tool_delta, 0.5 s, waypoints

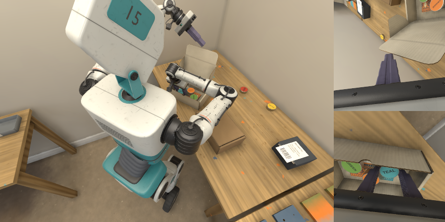R 57 758 732, 22 93 29, -80 0 60, 51. L 174 468 819, 70 63 -33, -47 76 44, 0. Base. Camera 794, -4 80 60, 100 6 0

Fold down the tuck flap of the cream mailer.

R488498472500501500511 L500500500500500500500
